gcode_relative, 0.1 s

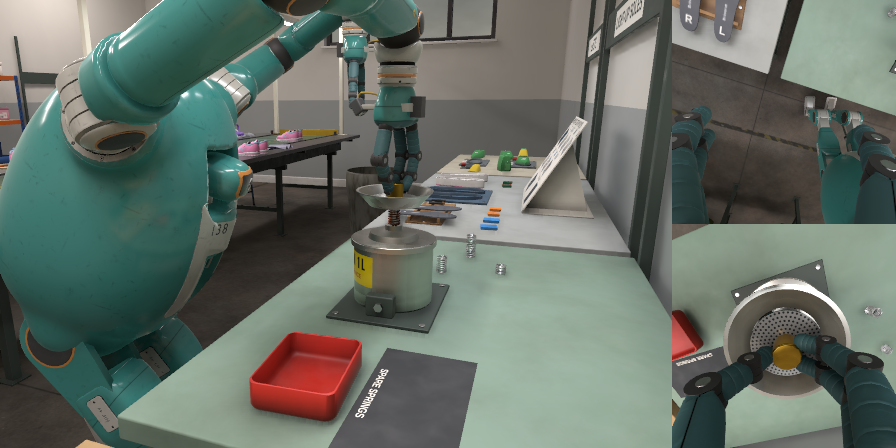R 446 -77 202, -1 -1 -100, 49 87 -1, 17, tips 0 -17 145, 12 17 146, -12 17 146. L 353 361 322, 0 0 -100, 0 -100 0, 126, tips 0 75 145, 12 -74 147, -12 -74 147. Base. Camera 440 -880 333, -10 97 -24, 99 11 -1

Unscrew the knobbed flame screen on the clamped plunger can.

T1 G91 G1 X0.0 Y-0.3 Z-0.4 A0.2 B0.0 C11.9 S1.6
T1 M100 (thumb) 0.0 -1.5 1.0
T1 M100 (index) 0.0 2.0 1.0
T1 M100 (middle) 0.0 2.0 0.5
